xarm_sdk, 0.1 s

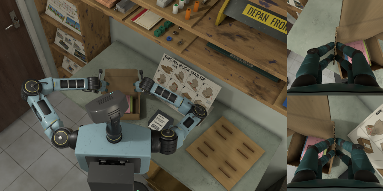R 527 -105 195, 55 16 -82, 27 -96 0, 0, tips 18 -8 131, 19 6 130, -19 7 132, -19 -6 130. L 519 122 194, 56 -11 -82, -20 -98 0, 0, tips 18 7 130, 19 -7 131, -19 -9 131, -19 5 130. Base. Camera -492 -96 1541, 58 -2 -82, 2 -100 4
right.set_servo_cartesian([527.4, -104.7, 195.0, -179.7, -35.0, 15.3])
right.set_gripper_position(0)
right.move_thumb(18.4, -7.5, 130.7)
right.move_index(18.6, 6.5, 130.2)
right.move_middle(-18.6, 7.4, 131.7)
right.move_ring(-18.6, -6.3, 130.4)
left.set_servo_cartesian([519.5, 122.5, 194.2, 179.9, -34.5, -11.4])
left.set_gripper_position(0)
left.move_thumb(18.4, 7.3, 130.3)
left.move_index(18.6, -6.6, 131.1)
left.move_middle(-18.6, -8.6, 131.3)
left.move_ring(-18.6, 5.1, 130.2)
base.move(0.0, 0.0, 0.0)

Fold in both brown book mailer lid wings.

right.set_servo_cartesian([526.8, -91.6, 195.4, -179.7, -34.9, -2.2])
right.move_thumb(18.5, 2.3, 126.0)
right.move_index(18.6, -5.9, 124.0)
right.move_middle(-18.6, -11.8, 121.7)
right.move_ring(-18.6, 6.2, 124.2)
left.set_servo_cartesian([520.1, 108.4, 194.6, 179.9, -34.9, 6.1])
left.move_thumb(18.5, -1.6, 126.2)
left.move_index(18.6, 9.4, 123.3)
left.move_middle(-18.6, 9.8, 122.1)
left.move_ring(-18.6, -8.6, 122.8)
base.move(0.1, -0.3, 0.0)
